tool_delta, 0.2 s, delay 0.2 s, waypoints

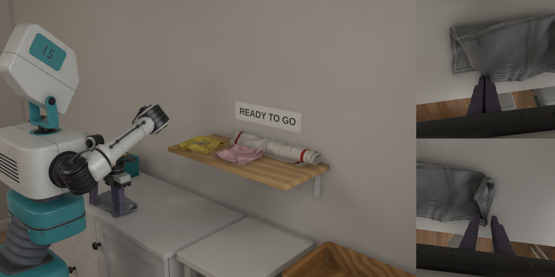R -363 771 1584, 0 100 0, 70 0 -71, 25. L -500 784 1704, -9 99 -9, 70 0 -71, 2. Base. Camera 839, 0 29 96, 100 1 0

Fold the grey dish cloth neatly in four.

R501499500501500499490 L501500504500500501502 B500500500
